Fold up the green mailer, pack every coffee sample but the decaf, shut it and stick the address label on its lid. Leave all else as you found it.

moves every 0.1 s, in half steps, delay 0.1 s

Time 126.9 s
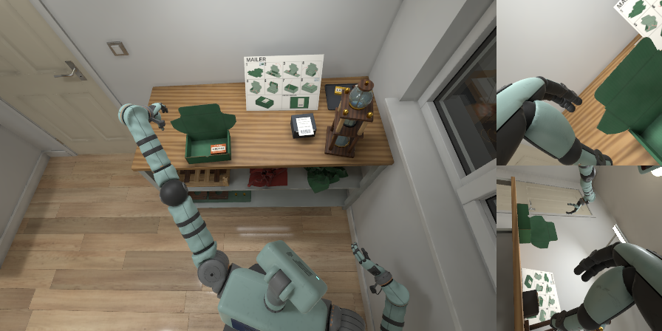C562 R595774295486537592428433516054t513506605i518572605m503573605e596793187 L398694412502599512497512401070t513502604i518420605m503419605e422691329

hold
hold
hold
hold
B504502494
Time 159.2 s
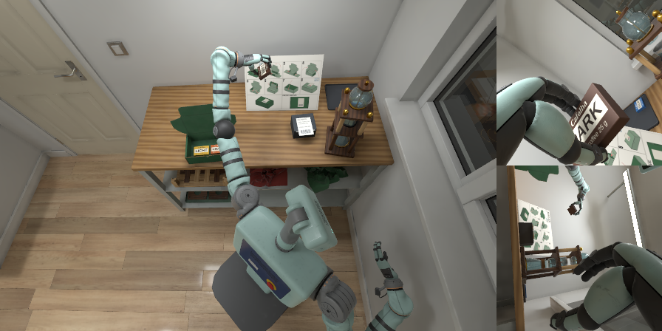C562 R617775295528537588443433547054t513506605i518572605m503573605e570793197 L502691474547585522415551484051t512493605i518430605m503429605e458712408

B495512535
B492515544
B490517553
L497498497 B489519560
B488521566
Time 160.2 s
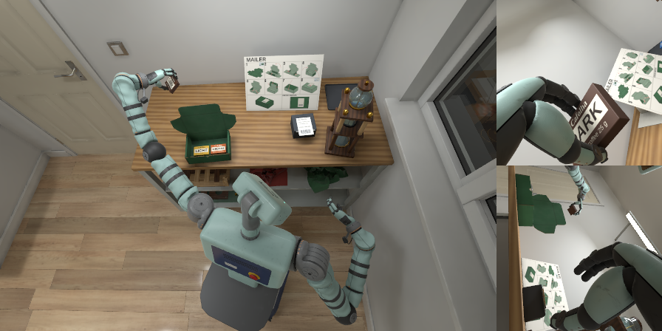C562 R574774348487537592428433517054t513506605i518572605m503573605e574793237 L393692459533585541431551449051t512493605i518430605m503429605e386712383

B487524575
B487523571
B488522567
B489520561
B490517553
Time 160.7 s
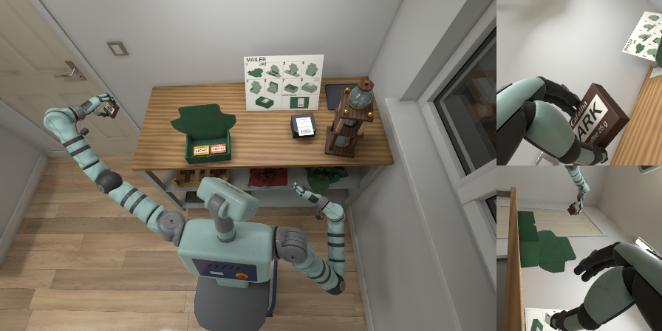C562 R538774369463537585426433497054t513506605i518572605m503573605e568793263 L333692426521585548447551432051t512493605i518430605m503429605e347712351

B492514545
B494512536
B496509526
B498505516
hold
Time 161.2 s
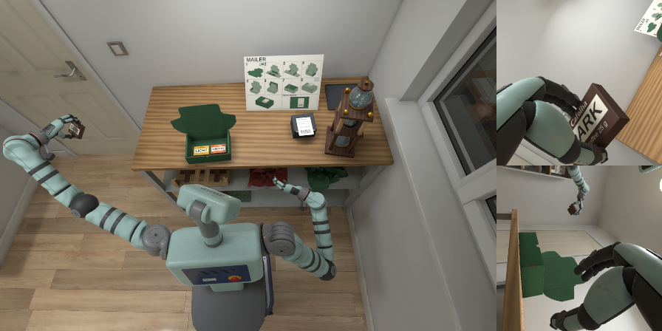C562 R517774375451537579427433486054t513506605i518572605m503573605e562793276 L306692403514585551458551425051t512493605i518430605m503429605e329712328

hold
hold
hold
hold
hold
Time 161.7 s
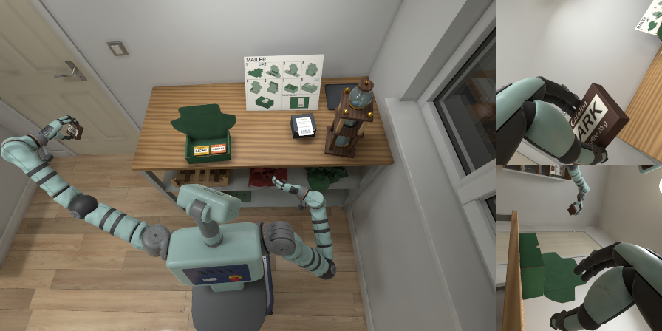C562 R517774376451537579427433486054t513506605i518572605m503573605e561793277 L306691402513585551458551425051t512493605i518430605m503429605e328712326

Lt501488499
hold
hold
hold
L546520506494512507500
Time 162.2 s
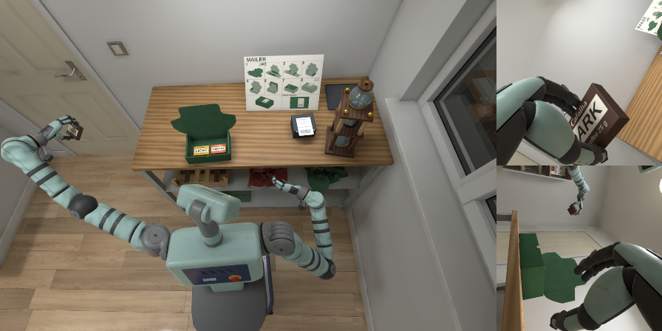C562 R517774376451537579427433486054t513506605i518572605m503573605e561793277 L306691402513585551458551425051t512493605i518430605m503429605e328712326

L589544516489526511500
L605554518486530513500
L607554519486530513500
L609554519486530513500
L607554519486532513500
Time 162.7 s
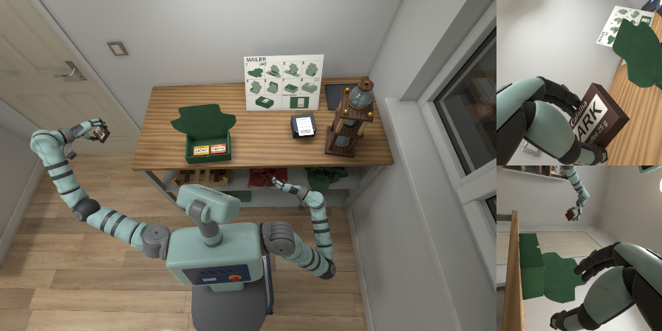C562 R517774376451537579427433486054t513506605i518572605m503573605e561793277 L330704407513591538437537432051t512493605i518430605m503429605e325720326

L607554519486532513500
L607554519484530512500
L607554519484530512500
L607554519486530513500
L607554519491528512500
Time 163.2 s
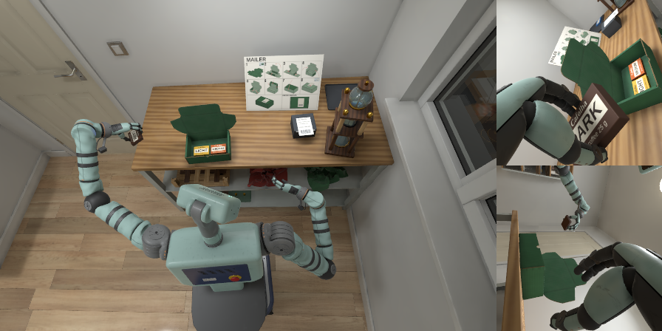C562 R517774376451537579427433486054t513506605i518572605m503573605e561793277 L359720413510597521416519450051t512493605i518430605m503429605e329726336

L604552520495526511500
L601552523501522511500
L601554525506520510500
L601554525508518508500
L601554525509516506500
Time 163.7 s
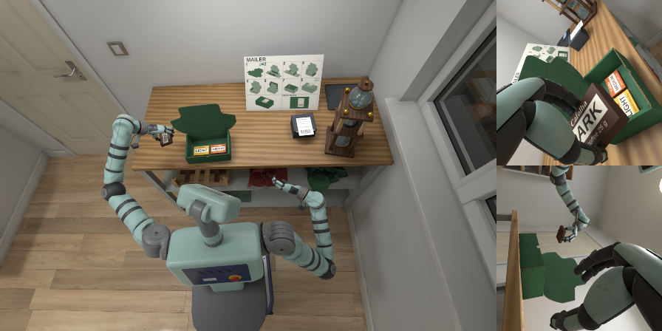C562 R517774376451537579427433486054t513506605i518572605m503573605e561793277 L387736420503598519405509469051t512493605i518430605m503429605e339733350

L601554525509516506500
L601554525508516508500
L599556525510516509500
L595556524511516507500
L578558519507514504500
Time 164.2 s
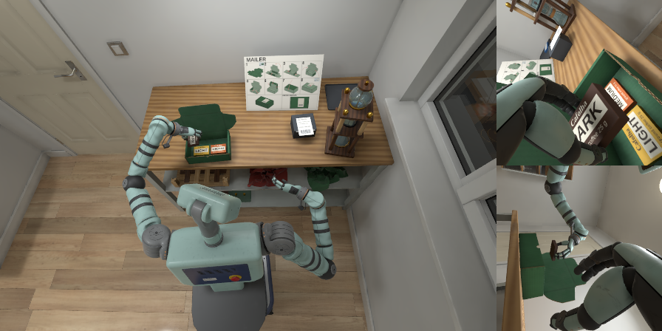C562 R517774376451537579427433486054t513506605i518572605m503573605e561793277 L415752428498597526401502485051t513493605i518430605m503429605e354743362

L556566515505510504500
L529582508503506503500
L510594503
L501570498
L499536498
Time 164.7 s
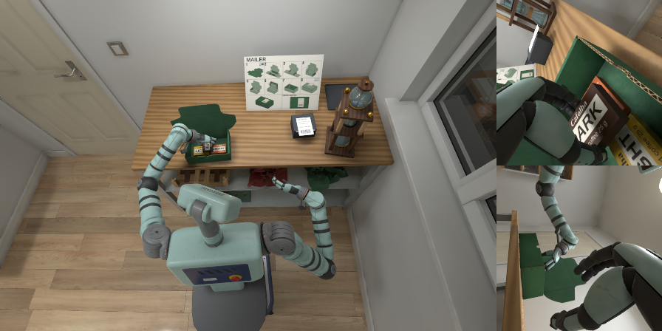C562 R517774376451537579427433486054t513506605i518572605m503573605e561793277 L426775431497596529400500492051t513493605i518430605m503429605e363755365

L499520498
L499516498502500501500
L499510498
hold
hold
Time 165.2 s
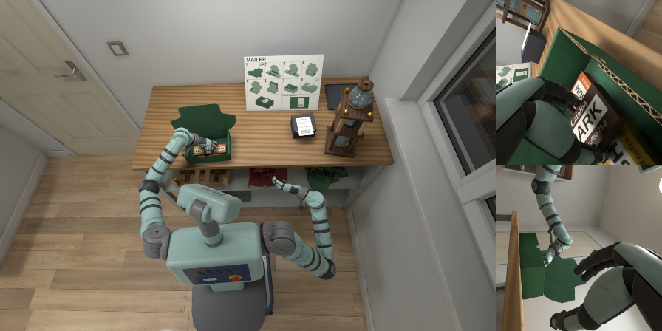C562 R517774376451537579427433486054t513506605i518572605m503573605e561793277 L426780431497596530400500492051t513493605i518430605m503429605e363760363

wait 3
L497496497
L494496498
hold
L499496498
hold
Rt500503500i500497500m500497500 Lt501491500i500506500
Rt500508500i500492500m500492500 Lt500497500i500502500m500501500
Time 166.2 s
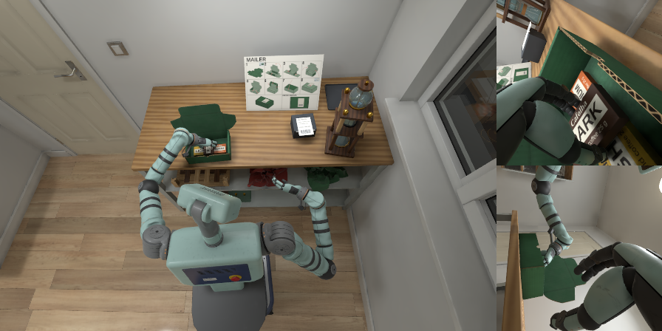C562 R517774376451537579427433486054t513506605i518572605m503573605e561793277 L425780431497596530400500492051t513493605i518430605m503429605e363759363

Rt500512500i500488500m500488500 Lt500501500i500499500m500499500
Rt500511500i500488500m500488500 Lt500501500i500499500m500498500
Rt500510500i500489500m500489500 Lt500502500i500498500m500498500
Rt500508500i500494500m500495500 Lt500502500i500498500m500497500
Rt500504500i500496500m500496500 Lt500506500i500493500m500494500
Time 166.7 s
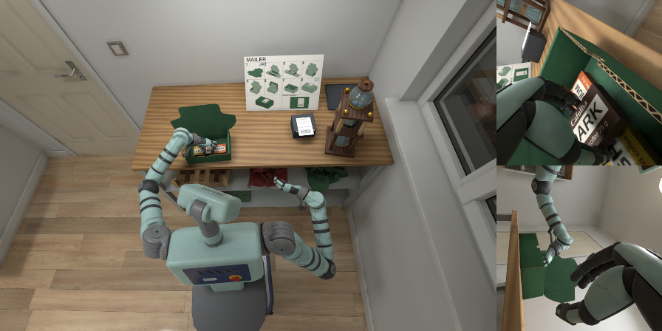C562 R517774376451537579427433486028t513518605i518558606m503559605e561793277 L425780431497596530400500492055t513496605i518428605m503427605e363759363

Ri500499500m500500501 Lt500505500
Rt501509497i499493498m500496499 Lt500503500
Rt500502500i499500500m500499500
Ri500501500
hold
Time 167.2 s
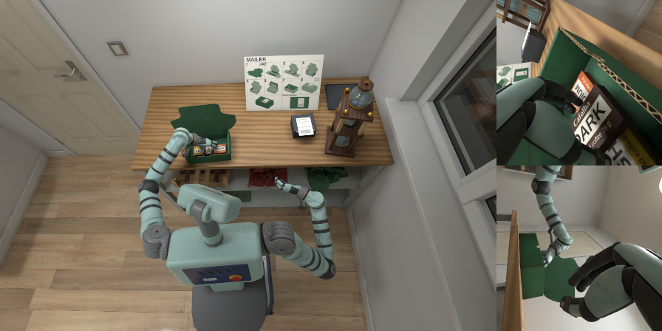C562 R517774376451537579427433486014t513527604i517552605m504554605e561793277 L425780431497596530400500492067t513501605i518422605m503422605e363759363

L499490498
L499452498501498498500
L499412496503496497500t500498500i500504500m501503500
L502394492509488490500t500493500i500509500m501508500
L504392493515480483500t500489500i500513500m500512500
